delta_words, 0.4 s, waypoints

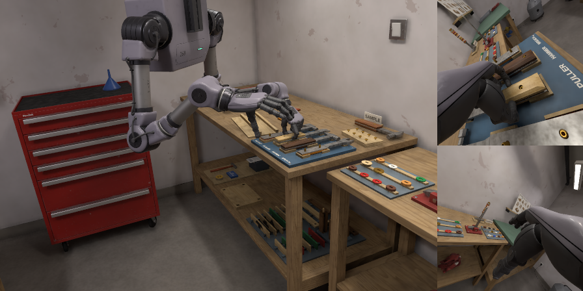R 129 330 976, 55 83 -10, 78 -56 -28, 96, tips 15 -12 123, 26 105 124, 5 106 125, -16 106 122, -40 102 103. L 273 574 1488, 0 100 0, -51 0 86, 18, tips 16 -24 108, 23 -69 109, 5 -45 63, -12 -43 56, -28 -40 51. Base. Camera 606, -3 36 93, 100 8 0

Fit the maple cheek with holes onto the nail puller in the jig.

R right 0 L left 1 down 3 close 15t501496499i500505498m500500500r500500500l500501501 B500500500
